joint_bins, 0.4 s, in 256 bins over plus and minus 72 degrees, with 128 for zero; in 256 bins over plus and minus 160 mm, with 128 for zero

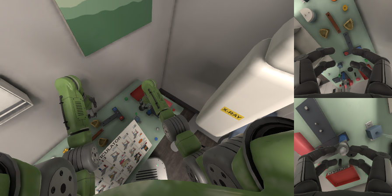R joints -15 2 58 28 34 -107 -56, 541 -74 905, 0 0 -100, -26 97 0, 30, tips 18 -23 131, 18 23 131, -18 22 130, -18 -22 130. L joints 14 -29 92 50 120 148 -65, 451 291 1063, 0 0 -100, 99 16 0, 37, tips 18 26 130, 18 -26 131, -18 -26 130, -18 26 130. Torso joints 835. Base. Head -7 56. Camera 105 -8 1670, 56 -7 -83, -12 -99 0

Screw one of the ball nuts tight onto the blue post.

125 127 123 138 131 122 50 61 128 128 128 128 128 128 128 128 128 128 128 128 128 128 128 128 128 128 128 74 128 128 128 128 128 128 128 128 128 128 128 128 128 128 128 128 128 128
